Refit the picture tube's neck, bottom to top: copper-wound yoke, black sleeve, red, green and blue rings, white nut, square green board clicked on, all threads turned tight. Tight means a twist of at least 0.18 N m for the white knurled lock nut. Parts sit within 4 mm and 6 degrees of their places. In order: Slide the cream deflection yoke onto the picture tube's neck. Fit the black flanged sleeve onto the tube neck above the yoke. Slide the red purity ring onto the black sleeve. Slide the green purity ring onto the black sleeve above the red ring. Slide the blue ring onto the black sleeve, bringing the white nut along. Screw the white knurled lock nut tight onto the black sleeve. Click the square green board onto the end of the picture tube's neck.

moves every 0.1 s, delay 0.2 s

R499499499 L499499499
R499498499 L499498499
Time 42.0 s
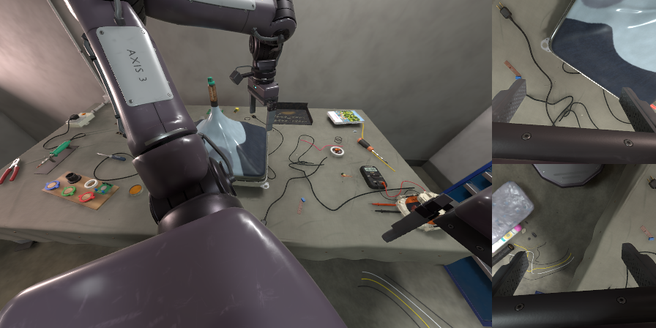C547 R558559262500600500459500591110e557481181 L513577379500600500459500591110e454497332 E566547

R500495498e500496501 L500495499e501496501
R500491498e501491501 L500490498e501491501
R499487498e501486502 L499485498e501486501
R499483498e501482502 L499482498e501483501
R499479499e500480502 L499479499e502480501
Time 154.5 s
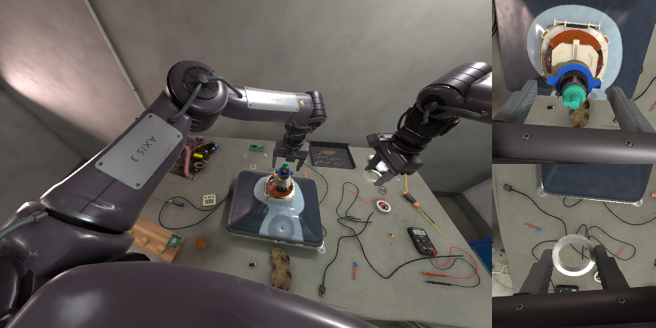C551 R602607332500600500498500600048e615520260 L540629358500600501599500484085e478534320 E515550

L492479497503507492500
L491494497505509488500e460493510
L491502496506510487500
L491502496507510487500
R494499501 L492503496508509487500
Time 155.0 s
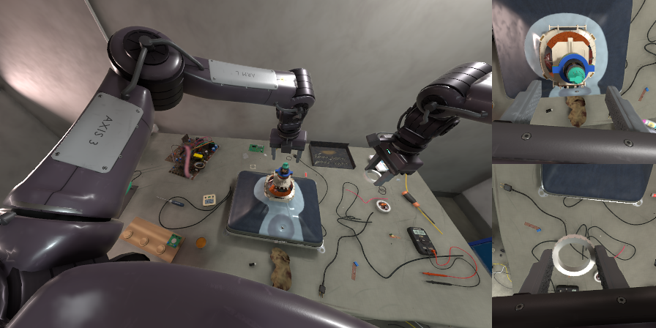C550 R602607332500600500498500600048e615520260 L537615357515599507595487472075e463525323 E515550

R487500503 L493503496508509487500
R476500508 L492503496508510487500
R465501513 L491504496509509487500
R456501517 L491504496510508488500
R453502519 L491504497510509488500
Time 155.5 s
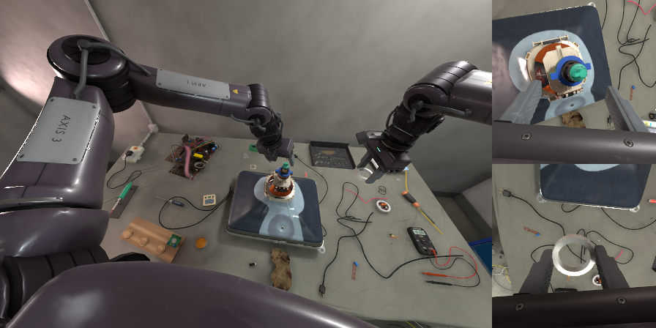C550 R595607335500600500498500600048e613520263 L534617356541590517583471452075e439527325 E515550

R452503519 L492504497510509488500
R452503519501500501500 L492504496511508488500
R453504518 L493504495512507488500e473514493
R454504517 L493504495512507489500e477516493
R453505518 L494504496512507489500e475524492
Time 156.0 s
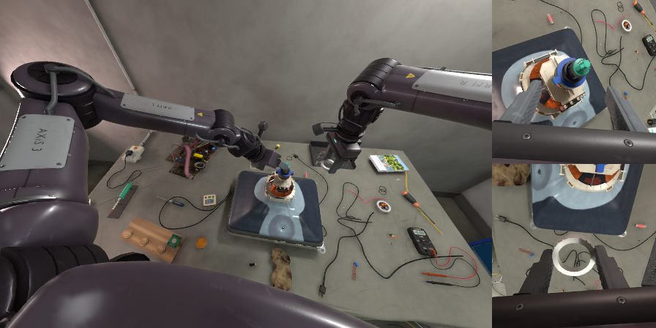C551 R570609346500600500498500600048e601521278 L530620354563573525566466433075e421535322 E515550

R454505518 L494504497512506489500e476530491
R458506517 L493504497513506489500e479532490
R465507514 L493505496514505489500
R479509507 L494504495514505489500
R493509502 L495504495514505489500e491525492
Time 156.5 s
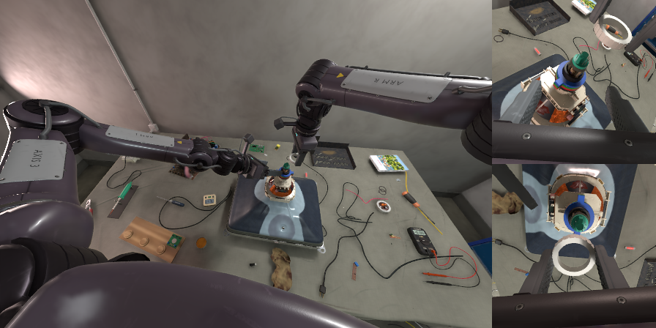C551 R545613356500600500498500600048e581525290 L527622352580551532551472419075e407548317 E515550

R501506499 L495504496515504489500e493527492
R502502498500500501500 L495504496515503489500e496526493
L494504496514502490500e500524495
R500499498 L493505497514502490500
L495508498515502490500
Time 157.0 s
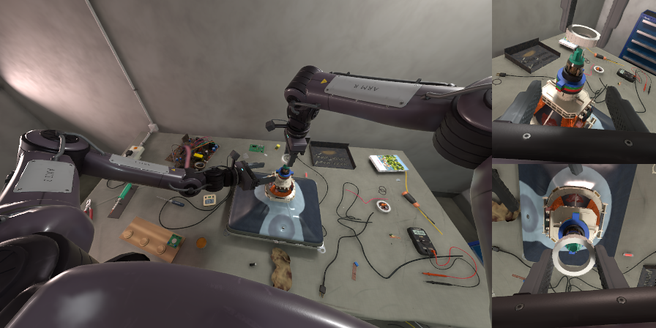C551 R541616358499600500498500600048e576528293 L523625351590525536540486409075e401561312 E515550

L499513498513501491500
L509522500508500494500
L517528504
L515524504
L509515502
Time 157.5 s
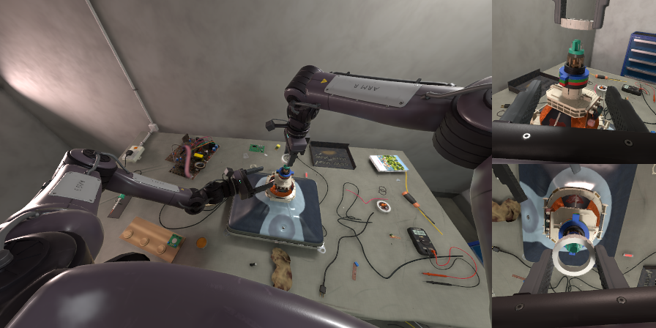C551 R541616358499600500498500600048e576528294 L524634351593503537537500407075e408575312 E515550

L504507500
hold
hold
hold
hold
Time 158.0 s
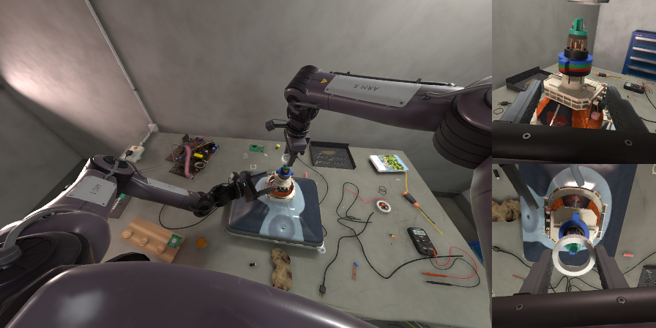C551 R541616358499600500498500600048e576528293 L527640352593503537537500407075e414582313 E515550

hold
R502500498 L502499499
R503500497 L503499499
hold
L501499498
hold
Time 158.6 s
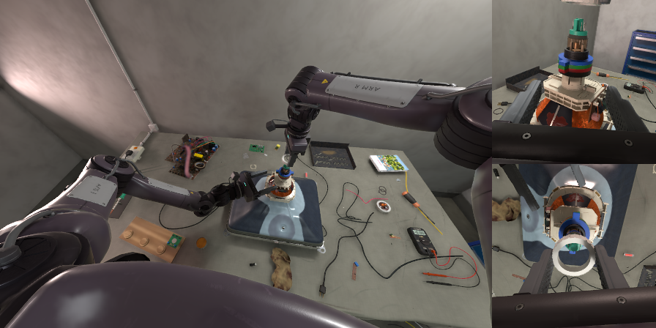C551 R541616358499600500498500600048e576528293 L527640352593503537537500407075e414582313 E515550

hold
R501503498 L504499500500500500493
R501508498 L509499502
R501515499 L515500505
R501520499 L519500507
R501521499 L520500506
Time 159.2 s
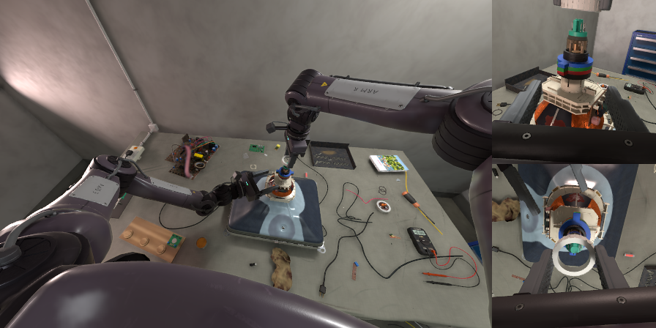C551 R542618358499600500498500600048e577529294 L529640353593503537537500407075e416582313 E515550

R500519498 L519500505e519503506
R500514497 L518500506
R501510497 L518499506
L514500503
R500500499 L509499502
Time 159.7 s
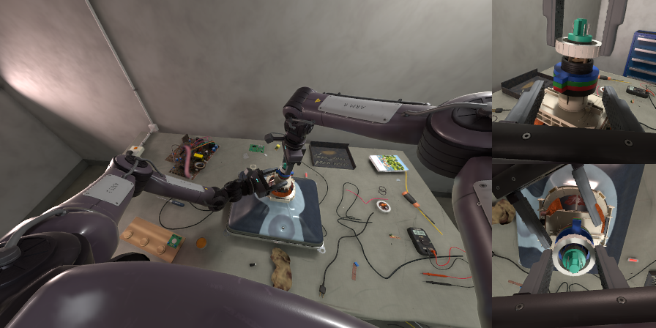C551 R541629358499600500498500600048e576534295 L540641358593503537537500407068e424585316 E515550

L504499500
L501499499
L500499499500500500475
hold
hold
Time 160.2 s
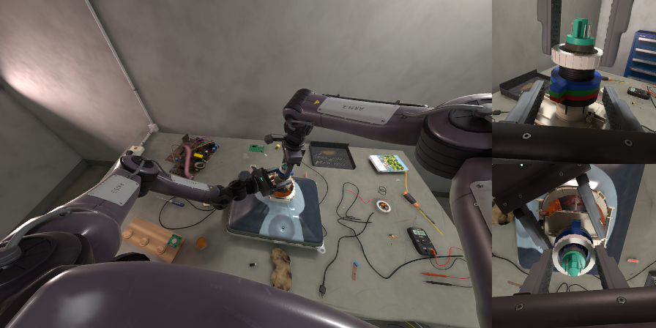C551 R541630358499600500498500600048e576535295 L544641359593503537537500407068e428586316 E515550

hold
hold
hold
hold
L500499498500500500492
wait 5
R500499498
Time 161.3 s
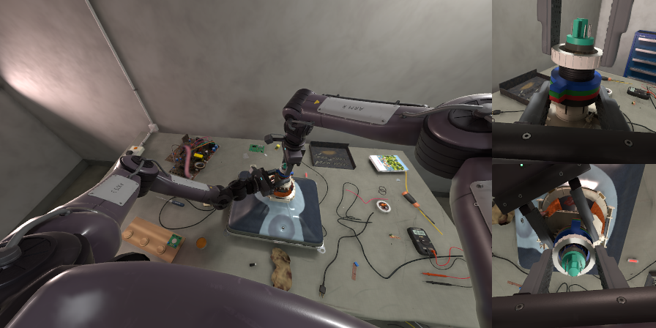C551 R541630358499600500498500600048e576535295 L544641359593504537537499407049e428586316 E515550

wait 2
R500500498
R500501498
R501503498
R501504498
R501504498
R500503498
hold
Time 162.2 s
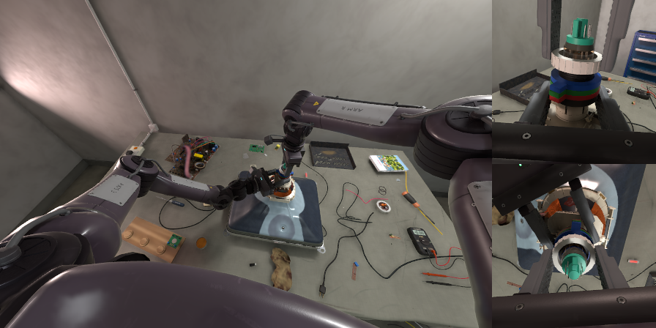C551 R541631358499600500498500600048e576536296 L544641359593504537537499407049e428586316 E515550

R500500498
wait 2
R500500498500513500500
R500500498500527500500
R500500498500539500500
R500500498500547500500
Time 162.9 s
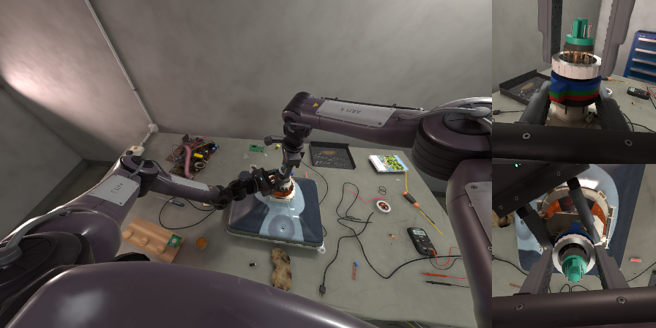C551 R541632358500600500500500600048e576537296 L544641359593503537537499407049e428586316 E515550

R500500498500550500500e499507501
R500500498500551500500e497503501
R500500498500551500500e497502501
R500500498500551501500e497500501
R500500498500551501500
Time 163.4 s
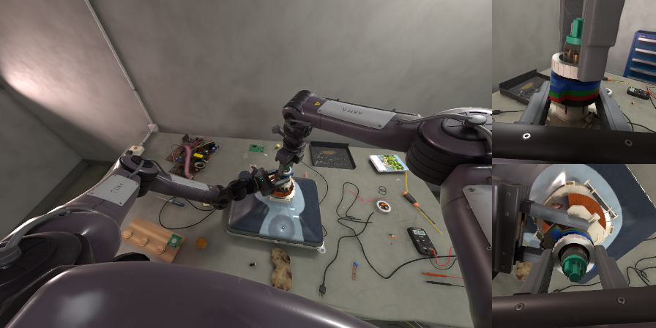C551 R541632358500600500581500559048e577540296 L544641359593503537537499407049e427586316 E515550

R500500498500551500500e495504502
R500500498500551500500e496500501 L500499499
R500500498500551501500e497501501
R500500498500550501500e497501501
R500500498500551500500e497502501
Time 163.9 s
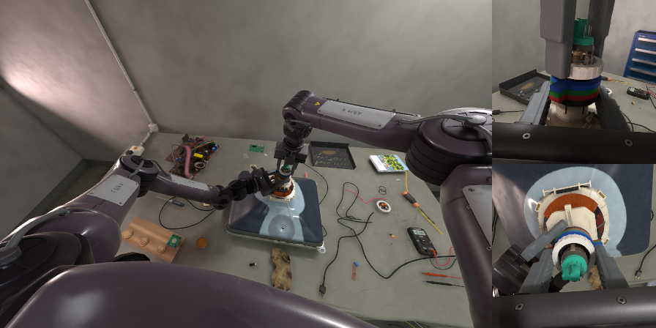C551 R541632358500600501594500466048e577540296 L544641359593503537537499407049e427586316 E515550

R500500498500551500500e498504501
R500500498500551501500e498503501
R501500498500551501500e497500501
R501500498500551500500e497502501 L500499499500500500500
R500500498500551500500e497502501
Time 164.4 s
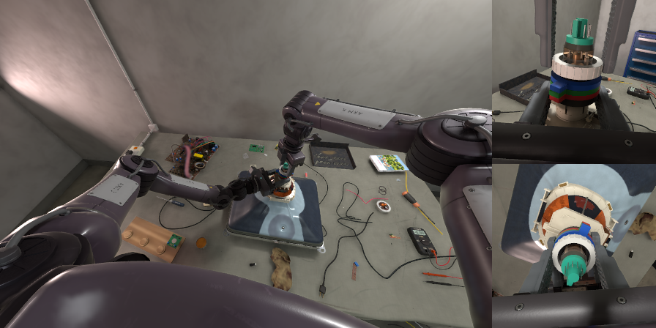C551 R541632358500600500524501403048e577540296 L543641359593503537537500407049e427586316 E515550

R500500498500551500500e497502501
R500500498500551500500e497502501
R500500498500551500500e497502501
R500500498500551501500e498503501
R500500498500551501500e498503501
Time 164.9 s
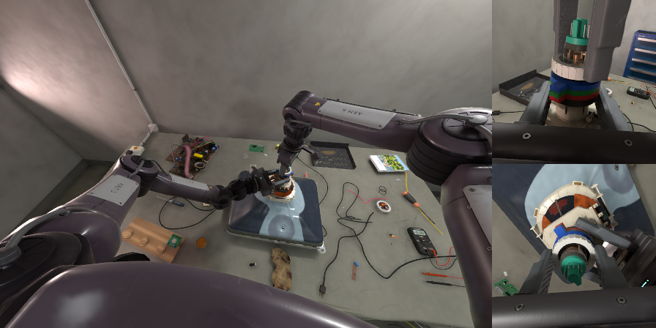C551 R541632358500600501432500427048e577540296 L543641359593503537537500407049e427586316 E515550

R500500498500551500500e495504502
R500500498499550500500e495505502
R500500498500542501500
R500500498500532500500
R500500498500518500500
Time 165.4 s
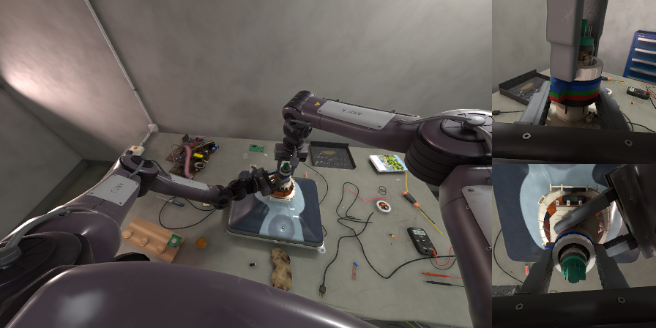C551 R541632358500600500401500515048e577541296 L543641359593503537537499407049e427586317 E515550

R500500498500506501500
hold
hold
R500500498500500500510
hold
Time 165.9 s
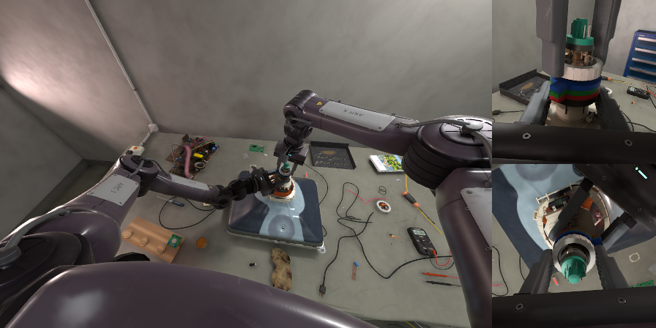C551 R541632358500600500411499545048e578543296 L544641359593504537537500407049e428585317 E515550

hold
hold
hold
hold
R500499498500492500500e495496501
R500499498500480500500
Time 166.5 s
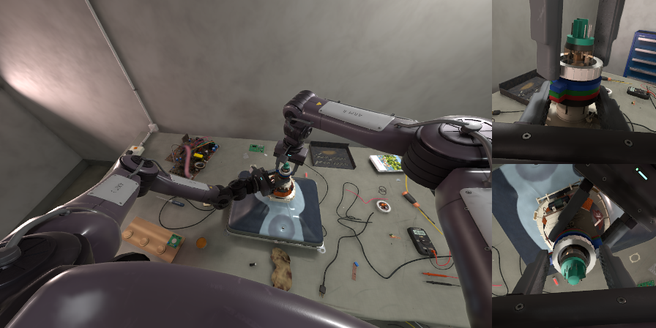C551 R541633358500600500411500545058e578543296 L544641359593503537537499407049e428586316 E515550

R501499498500467500500
R501499498500456500500
R501499499501451500500e494489500
R500499499501449500500
R501499498500448500500
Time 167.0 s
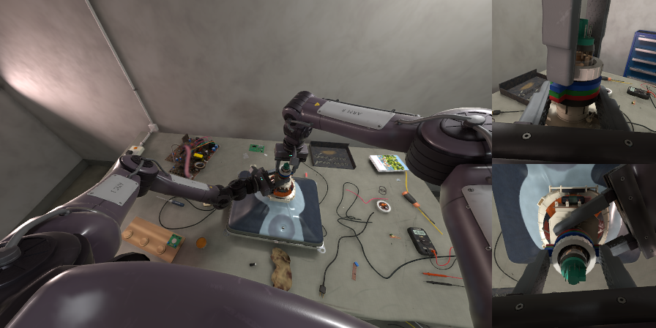C551 R541632358500600500400500498058e577540296 L544641359593504537537500407049e427585316 E515550

R501499498500449500500e490488500
R501499498500449500500
R500499498501449500500e493495501
R500499499501449500500e496500501
R501500499500448500500e499505501
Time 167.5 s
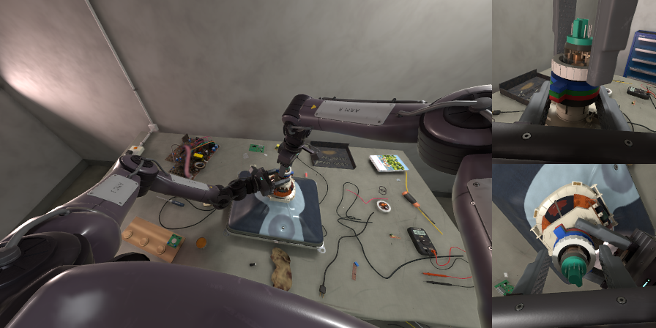C551 R541632358499600500439500421058e573532295 L544641359593503537537499407049e427585316 E515550

R500500498500448500500e497505502
R501499498500449500500e495502502
R500498499501449500500e496500501
R500499498501448500500e498502501
R501500498500448500500e497504502
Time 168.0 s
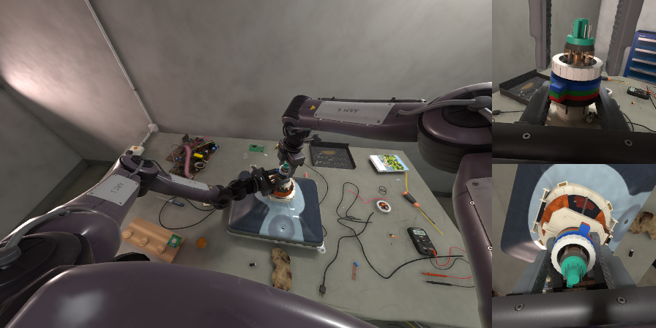C551 R541633358499600500542500409058e573532295 L543641359593504537537499407049e427585316 E515550

R501500498500449500500e496503502
R500500498501449500500e496503502
R500499498501448500500e498503501
R500499499500448500500e498504501
R500499499500449500500e495503502
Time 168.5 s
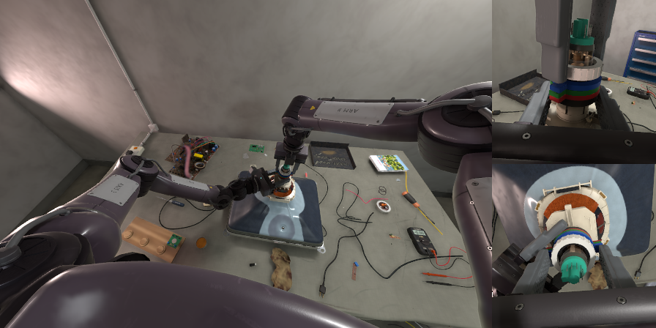C551 R541633358500600500597500476058e573532295 L544641359593503537537499407049e428586316 E515550

R500499498500449500500e496501501
R501499498500449500500e499501500
R501499498500448500500e498503501
R500499498500448500500e497502501
R500500498501449500500e497503502
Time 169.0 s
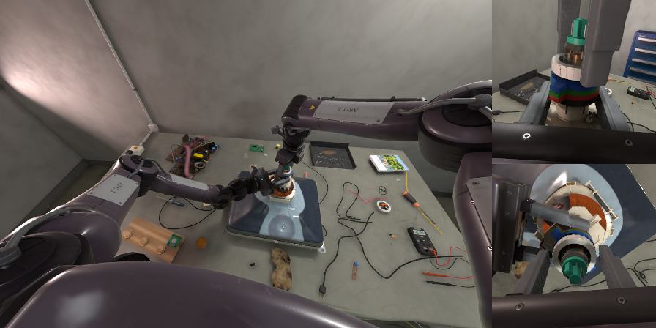C551 R541632358500600500566500575058e573531295 L544641359593504537537499407049e428585316 E515550

R500499498501449500500e497503502
R501499498500453500500
R501499498500461500500
R500499498500475500500
R500499498500489500500
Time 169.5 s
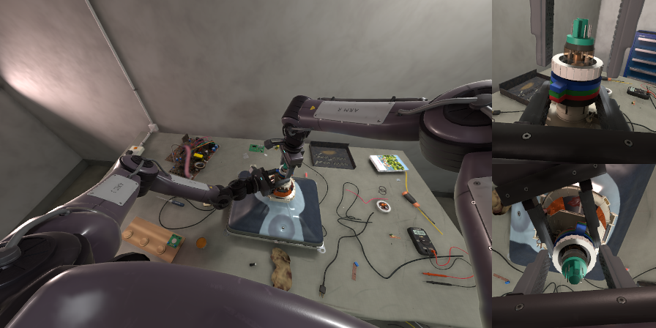C551 R541632358500600501483499599058e572530295 L544641359593503537537500407049e428586316 E515550

hold
hold
R500499499500501500486
hold
hold
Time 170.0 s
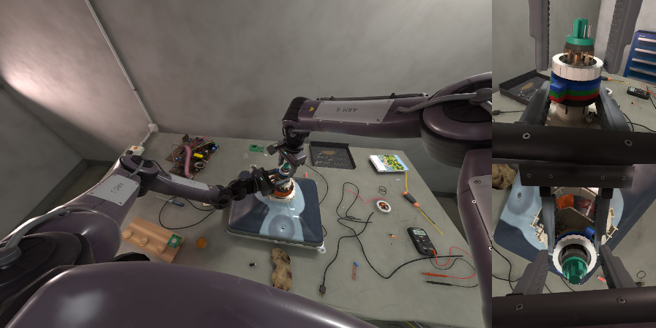C551 R541632358500600500453500588058e571529295 L544641359593503537537499407049e428586316 E515550

hold
hold
hold
hold
hold
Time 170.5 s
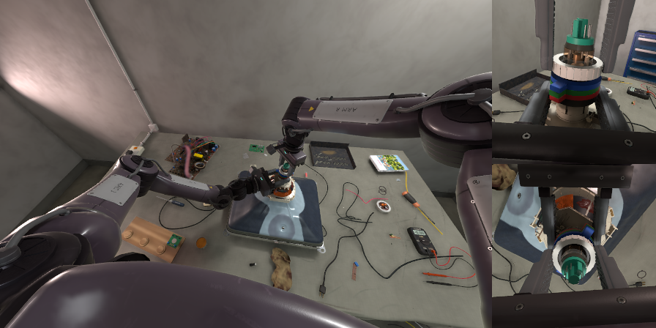C551 R541632358500600500454500589047e571529295 L544641359593504537537499407049e428586317 E515550

R501500498500507500496
R501500498500520500500
R501500498500534500500
R501500498500544500500
R501500498500550500500
R501500498500552500500
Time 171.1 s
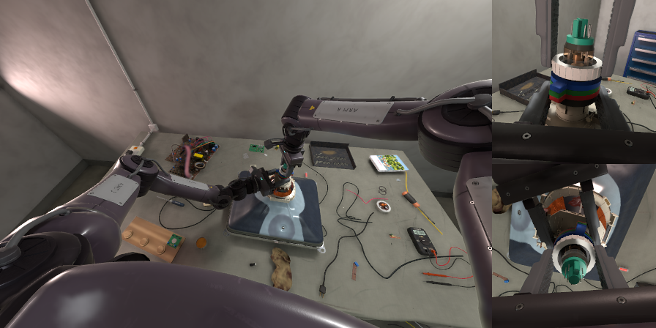C551 R541632358500600500490500600047e572531295 L544641359593503537537499407049e428586317 E515550

R501500498500553500500
R501500498500553500500
R500500498500552500500
R500500498500552500500e500508501
R500500498500553500500
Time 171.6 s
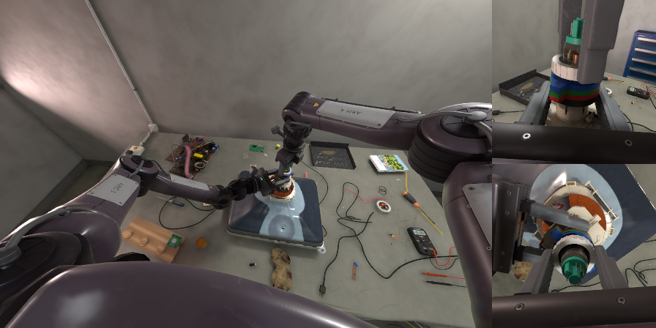C551 R541633358500600500579500561047e576539296 L544641359593504537537500407049e428585317 E515550

R500500498500552500500e497503501
R500500498500552501500e497501501
R500500498500552500500e497501501
R500500498500552500500e496500501
R500500498500553500500e497502501
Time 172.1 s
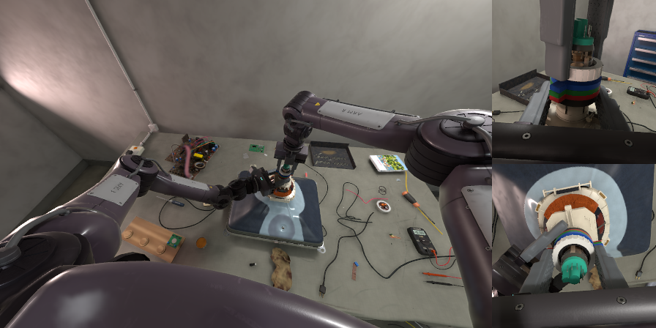C551 R541633358500600500594500465047e577541296 L544641359593504537537500407049e427586317 E515550

R500500498500553500500e498504501
R500500498500552501500e497501501
R500500498500552501500e497501501
R500500498500553500500e498504501
R500500498500553500500e497502501
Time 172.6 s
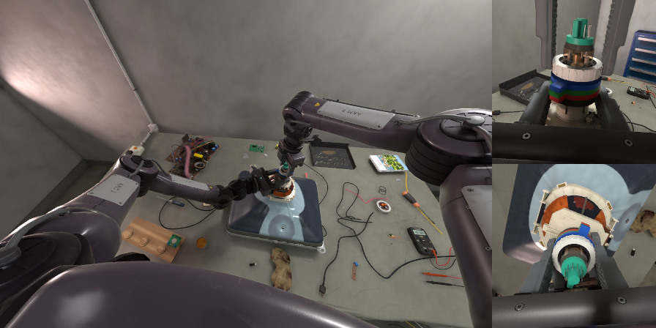C551 R541633358500600500520500402047e577541296 L543641359593504537537500407049e427585317 E515550

R500500498500552500500e497502501
R500500498500552500500e498504501
R500500498500553501500e498503501
R500500498500553501500e497500501
R500500498500552500500e497502501
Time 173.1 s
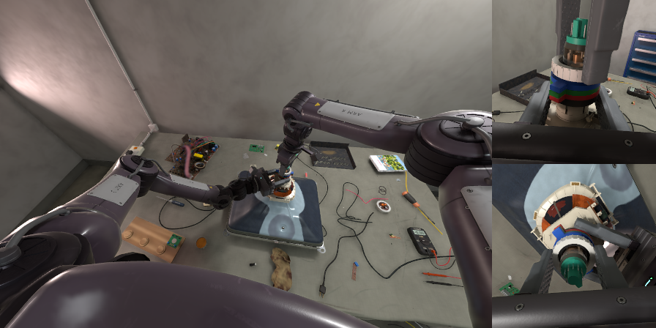C551 R541633358500600500428500431047e577541296 L543641359593503537537500407049e428586317 E515550

R500500498500552500500e497502501
R500500498500553500500
R500500498500548500500e499507501
R500500498500539501500
R500500498500526500500
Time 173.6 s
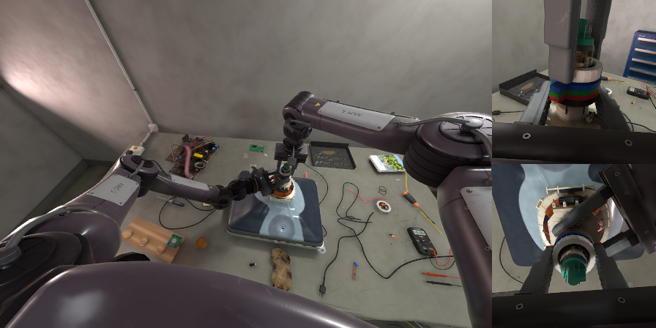C551 R541633358500600500401500515047e577542296 L544641359593503537537500407049e428586317 E515550

R500500498500511500500
hold
hold
R500499498500500500511
hold
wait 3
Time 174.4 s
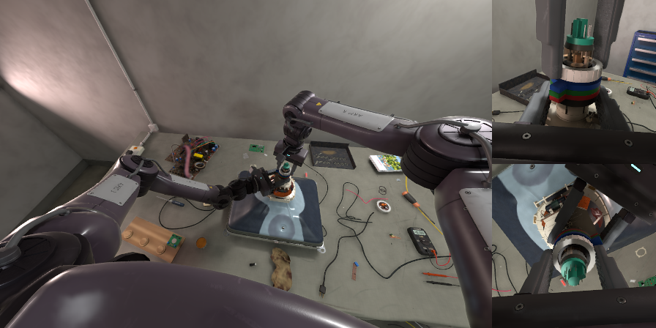C551 R541633358500600500415500553047e578544296 L544641359593503537537499407049e427585316 E515550

hold
R501500499500498500500
R501500499500487500500
R500499498500473500500
R500499498500460500500
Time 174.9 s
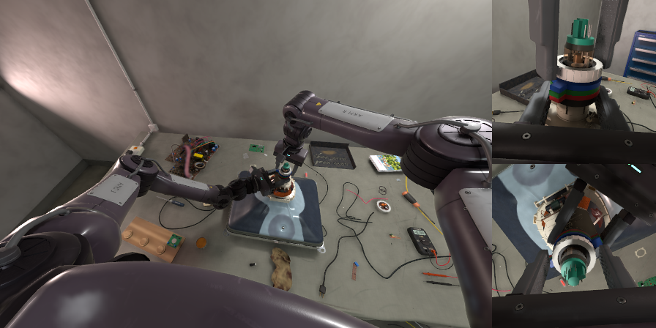C551 R541633358500600500415500552058e577544296 L544641359593504537537500407049e427585317 E515550

R501499498501452500500e493489501
R501499498500448501500
R501499498500448500500
R500499499501448500500
R500499498500448500500e490487500
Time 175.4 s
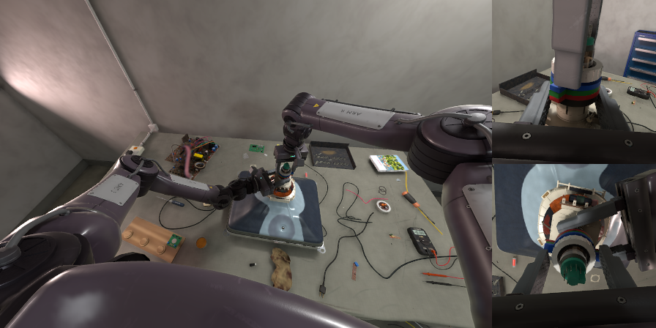C551 R541633358500600500401500488058e576539296 L544641359593504537537500407049e428586316 E515550

R501499498500447500500
R501499498500447500500e493494500
R500499498501448500500e496500501
R500499499501448500500e497501501
R501499499500448500500e496503502
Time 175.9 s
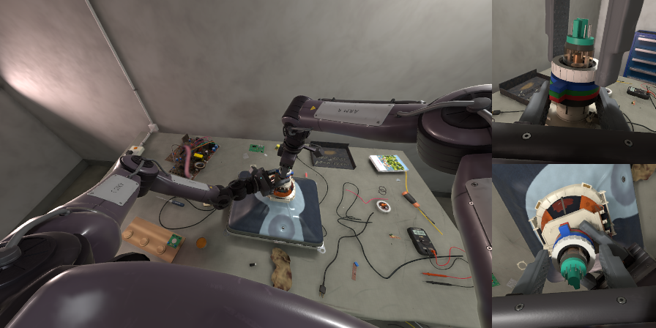C551 R541633358500600500458500409058e573532295 L544641359593504537537499407049e428586316 E515550

R500500498500448500500e497505502
R500500498500448500500e497503501
R501499498501448500500e498502501
R500498499501448500500e497501501
R500499499500447500500e495503502
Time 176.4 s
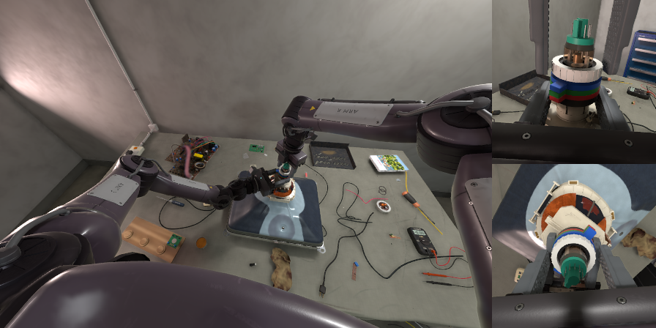C551 R541633358499600500563500422058e573532295 L544641359593503537537499407049e428585316 E515550

R500500498500447500500e496504502
R501500498500448500500e498503501
R501499498501448500500e498502501
R500499498501448500500e497501501
R500499498500448500500e498503501
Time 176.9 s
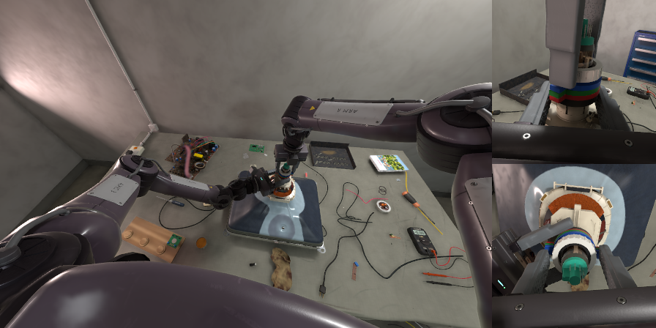C551 R541633358500600500600500502058e573532295 L544641359593504537537500407049e428585317 E515550

R500499498500447500500e496503502
R501500498500448500500e496503502
R500499498500448500500e498503501
R500499498500447500500e497502501
R501499498500449500500e496501501
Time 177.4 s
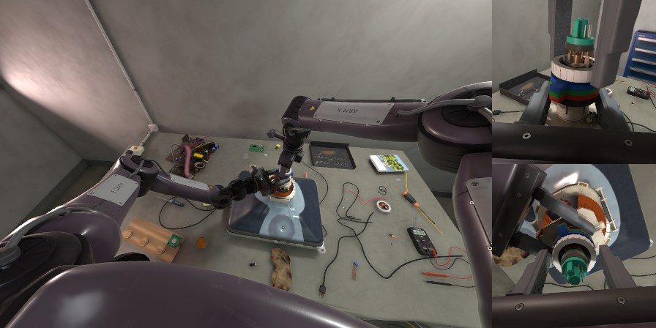C551 R541633358500600500542500591058e573532295 L544641359593504537537500407049e428586317 E515550

R500499499500457500500
R500499498500467500500
R501499498501481500500
hold
hold
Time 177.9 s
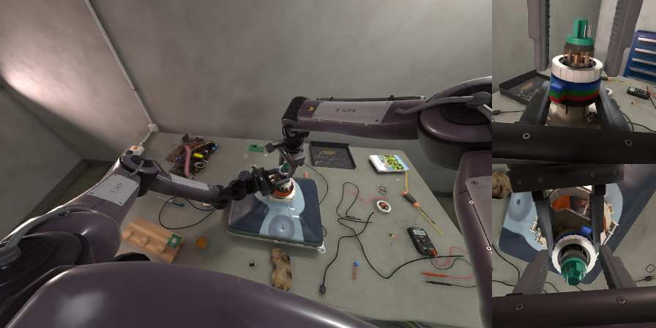C551 R541633358500600500458500591058e571530295 L544641359593504537537499407049e427585317 E515550

R500499499500500500486
hold
R500500498
R501500498500501500500
hold
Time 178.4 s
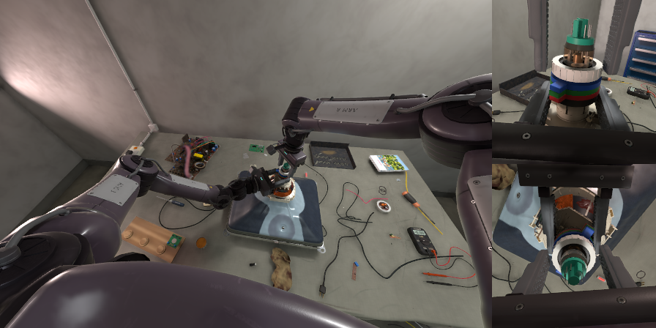C551 R541633358500600501453499588057e571529295 L544641359593504537537500407049e427585317 E515550

hold
R501499498500502500496
R501500498500513500500
R500500498500527500500
R500500498500540500500
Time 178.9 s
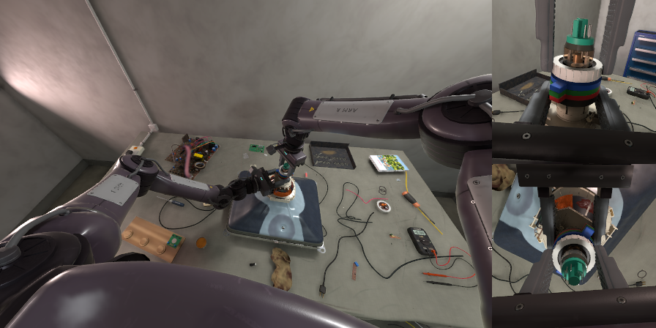C551 R541633358500600500455499589047e572529295 L544641359593504537537499407049e428585317 E515550

R500500498500548500500
R501500498500552501500
R501500498500553501500
R500500498500552500500
R500500498500552500500
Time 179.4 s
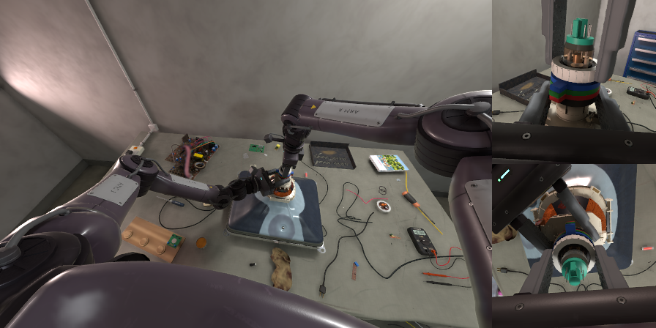C551 R541633358500600501530500595047e575535296 L544641359593504537537500407049e428585317 E515550

R500500498500552501500e499511502
R500500498500552501500
R500500498500553501500e498503501
R500500498500553501500
R500500498500552500500e497502501
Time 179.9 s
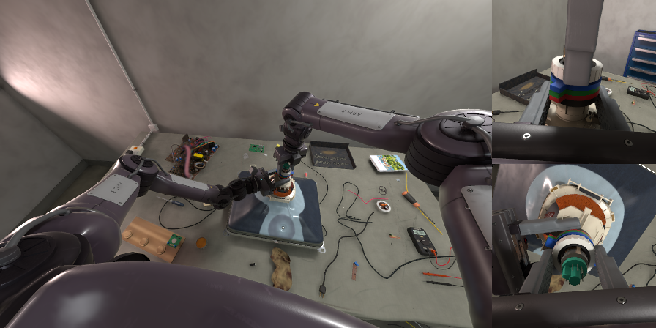C551 R541633358500600501594500535047e577542296 L544641359593504537537500407049e427585317 E515550

R500500498499552500500e495498501
R500500498500552500500e496500501
R500500498500553500500e497502501
R500500498500553501500e497501501
R500500498500552501500
